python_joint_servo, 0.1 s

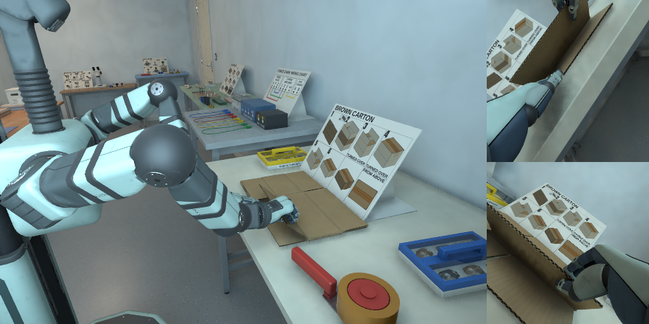R joints 121 37 15 110 -29 37 -52, 598 -182 834, 50 32 -80, 83 7 55, 0, tips 12 32 103, 16 43 104, 3 42 104, -11 41 102. L joints 118 -9 37 108 34 40 7, 510 -22 750, 24 -7 -97, -94 25 -25, 26, tips 47 -87 62, 23 -121 81, 4 -130 84, -15 -122 81. Torso joints 606. Base. Camera 277 -795 1282, 29 88 -38, 94 -33 -5
right.servo_j([2.115, 0.641, 0.263, 1.925, -0.507, 0.638, -0.901])
right.gripper.move(0.000)
right.move_thumb(0.012, 0.032, 0.103)
right.move_index(0.016, 0.043, 0.104)
right.move_middle(0.003, 0.042, 0.104)
right.move_ring(-0.011, 0.041, 0.102)
left.servo_j([2.058, -0.165, 0.639, 1.890, 0.591, 0.694, 0.125])
left.gripper.move(0.026)
left.move_thumb(0.047, -0.087, 0.062)
left.move_index(0.023, -0.121, 0.081)
left.move_middle(0.004, -0.130, 0.084)
left.move_ring(-0.015, -0.122, 0.081)
torso.move(0.606)
base.move(0.000, 0.000, 0.000)

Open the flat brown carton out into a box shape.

right.servo_j([2.113, 0.640, 0.264, 1.919, -0.501, 0.632, -0.892])
right.move_thumb(0.012, 0.058, 0.090)
right.move_index(0.017, 0.029, 0.097)
right.move_middle(0.003, 0.037, 0.102)
right.move_ring(-0.010, 0.037, 0.100)
left.servo_j([2.042, -0.169, 0.633, 1.870, 0.582, 0.673, 0.116])
left.gripper.move(0.023)
left.move_thumb(0.047, -0.088, 0.062)
left.move_index(0.023, -0.120, 0.082)
left.move_middle(0.004, -0.126, 0.088)
left.move_ring(-0.015, -0.121, 0.083)
